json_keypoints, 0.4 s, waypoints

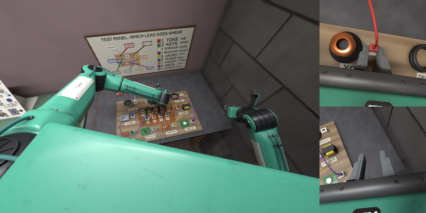R 499 -304 238, 70 0 -71, 10 -99 10, 30. L 627 117 52, 57 24 -78, 38 -92 0, 17. Base. Camera 122 12 737, 52 11 -85, 20 -98 0
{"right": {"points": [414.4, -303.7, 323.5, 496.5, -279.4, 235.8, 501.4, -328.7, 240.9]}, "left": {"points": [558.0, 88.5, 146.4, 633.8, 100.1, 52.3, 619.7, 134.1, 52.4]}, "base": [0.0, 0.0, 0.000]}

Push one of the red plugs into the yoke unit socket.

{"right": {"points": [414.6, -303.8, 323.5, 496.6, -279.5, 235.7, 501.6, -328.8, 240.8]}, "left": {"points": [559.4, 92.2, 143.7, 630.6, 112.0, 48.6, 622.9, 130.4, 48.8]}, "base": [-0.1, 0.0, 0.000]}
